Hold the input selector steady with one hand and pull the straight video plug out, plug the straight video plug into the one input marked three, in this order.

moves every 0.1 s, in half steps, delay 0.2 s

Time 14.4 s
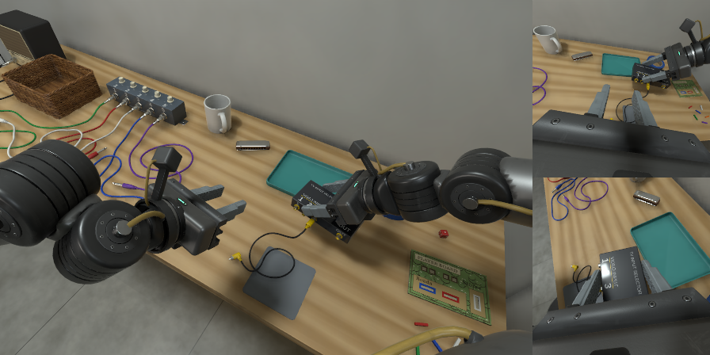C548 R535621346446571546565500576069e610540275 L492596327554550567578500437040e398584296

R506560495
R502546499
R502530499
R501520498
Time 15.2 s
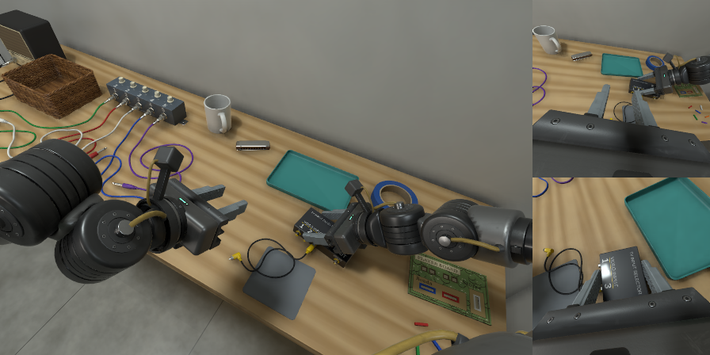C548 R538643344446571546565500576069e610555276 L493596327554550567578500437040e399583296

hold
R498498499
R498480499
R501458498
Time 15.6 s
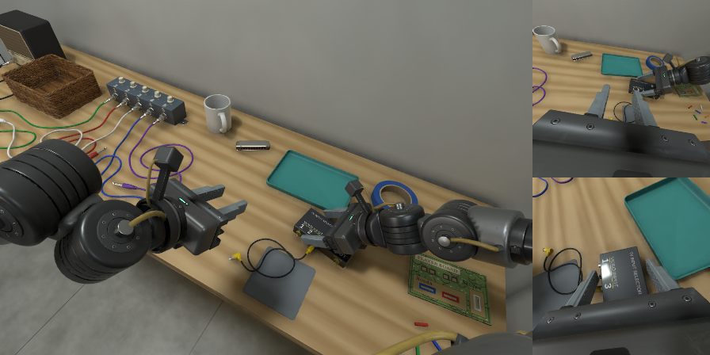C548 R538643344446571546565500576083e610555276 L493596327554550567578500437040e399583296

R510436493
R517424484
R520424481
R518436480
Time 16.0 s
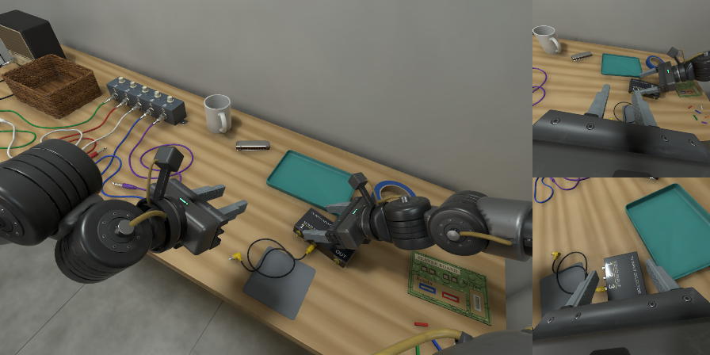C548 R538635344446571546565500576083e611548276 L493596327554550567578500437040e399583296

R515456486500500500500
R510474493
R505488497
R501496498
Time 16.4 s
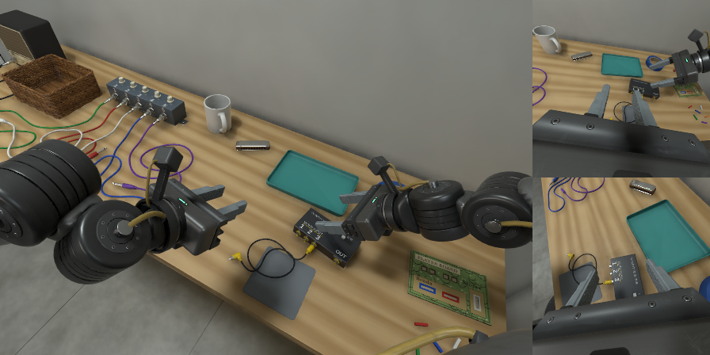C548 R542622340447571546565500576083e609530272 L493596327554550567578500437040e399583296

hold
hold
hold
hold
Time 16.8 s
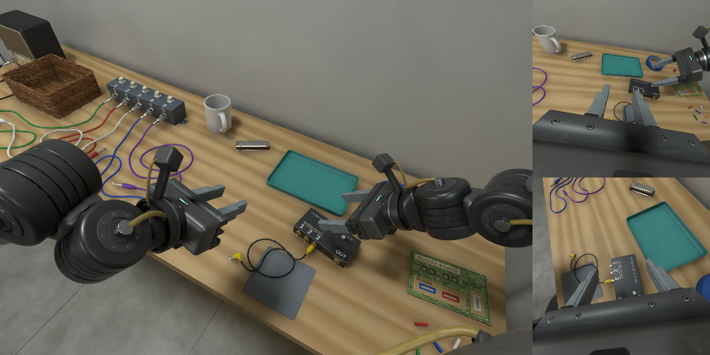C548 R543621340446571546565500576083e609528272 L493596327554550567578500437040e399583296

hold
hold
hold
hold
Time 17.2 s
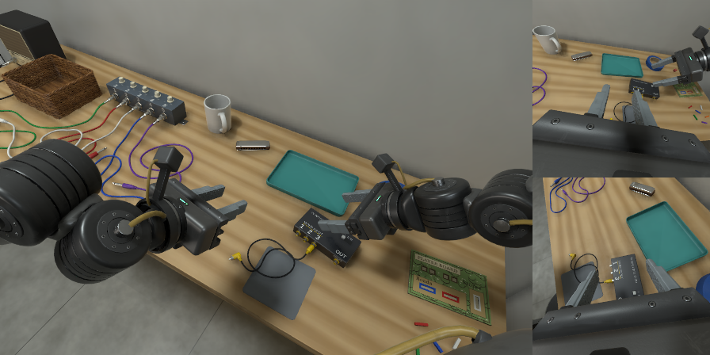C548 R543621340446571546565500576083e609528272 L493596327554550567578500437040e399583296

hold
